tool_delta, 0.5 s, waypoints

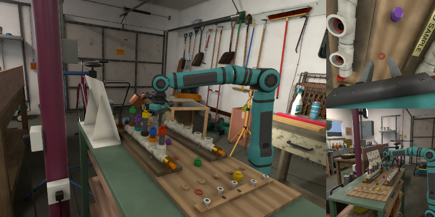R -10 311 962, 0 100 0, -53 0 -85, 39. Camera 376, 1 22 98, 100 -6 0

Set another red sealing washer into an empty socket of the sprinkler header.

R496502541500500501500
